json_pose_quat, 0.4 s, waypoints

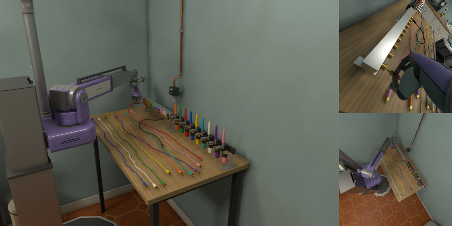R 610 412 69, -2 21 -98, -11 -97 -21, 0, tips 18 38 104, 19 57 103, 7 32 69, -8 28 65, -17 31 56. Base. Camera -190 -1332 742, 49 79 -36, 85 -53 0
{"arm": {"position": [0.610, 0.412, 0.069], "rotation": [0.107, -0.993, 0.054, 0.015], "gripper": 0.000, "thumb": [0.018, 0.038, 0.104], "index": [0.019, 0.057, 0.103], "middle": [0.007, 0.032, 0.069], "ring": [-0.008, 0.028, 0.065], "little": [-0.017, 0.031, 0.056]}, "base": [0.000, 0.000, 0.000]}

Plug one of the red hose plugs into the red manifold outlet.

{"arm": {"position": [0.618, 0.412, 0.070], "rotation": [0.108, -0.993, 0.049, -0.005], "gripper": 0.001, "thumb": [0.021, 0.062, 0.083], "index": [0.025, 0.035, 0.084], "ring": [-0.008, 0.028, 0.064], "little": [-0.017, 0.031, 0.057]}}
